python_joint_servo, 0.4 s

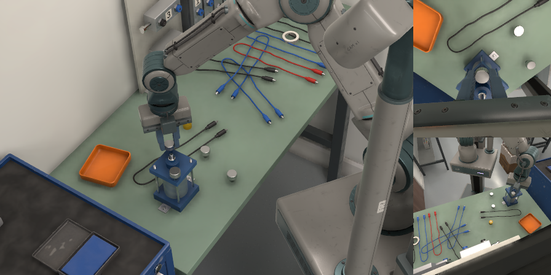R joints -23 36 38 101 -27 52 77, 382 398 144, 0 0 -100, -9 -100 0, 23. Torso joints 514. Base. Camera -678 629 1336, 65 -20 -74, -34 -94 -5
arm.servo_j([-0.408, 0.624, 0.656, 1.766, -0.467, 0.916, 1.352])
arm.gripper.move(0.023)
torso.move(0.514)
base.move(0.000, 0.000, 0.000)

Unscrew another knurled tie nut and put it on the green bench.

arm.servo_j([-0.255, 0.712, 0.891, 1.768, -0.647, 0.987, 0.483])
arm.gripper.move(0.001)
